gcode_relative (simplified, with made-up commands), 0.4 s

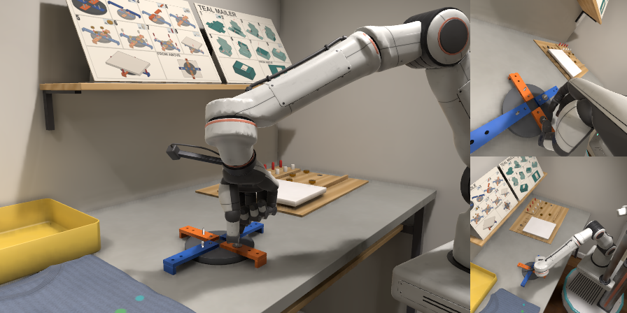R 370 461 42, 0 -1 -100, 65 -76 0, 11, tips 24 44 155, 25 90 157, 9 62 105, -14 57 94, -30 55 84. Base. Camera -263 913 358, 81 -56 -18, -57 -82 0

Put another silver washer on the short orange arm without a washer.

G91 G1 X14.3 Y-24.7 Z35.8 A0.0 B0.0 C-1.5 S11.8
M100 (thumb) -0.1 -1.1 0.0
M100 (index) 0.1 1.4 0.2
